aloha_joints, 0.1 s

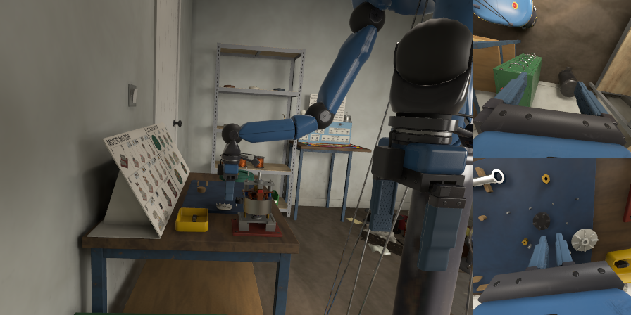R joints -4 16 66 0 -82 5, 525 -186 36, 0 0 -100, 1 100 0, 18. L joints 48 9 106 0 -115 -48, 345 510 201, 0 0 -100, 0 100 0, 94. Torso joints 834. Base. Camera 589 849 350, -8 -98 -16, -100 7 6
[0.837, 0.155, 1.848, -0.001, -2.002, -0.838, 1.00, -0.067, 0.281, 1.154, 0.000, -1.435, 0.079, 0.19, 0.834, 0.000, 0.000, 0.000]

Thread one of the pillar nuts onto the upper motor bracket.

[0.838, 0.155, 1.848, -0.001, -2.002, -0.839, 1.00, -0.066, 0.275, 1.183, 0.000, -1.459, 0.078, 0.19, 0.834, 0.000, 0.000, 0.000]
